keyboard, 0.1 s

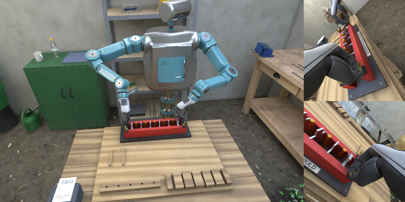R -171 759 928, 0 100 0, 9 0 -100, 2, tips 11 36 123, 20 45 121, 3 63 126. L 167 758 948, 0 100 -1, 96 0 27, 1, tips 21 -36 124, 21 -62 126, 5 -43 119. Base. Camera 1716, -2 56 83, 100 3 0

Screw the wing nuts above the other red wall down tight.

R> x2 L> x1 thumb -2 0 0
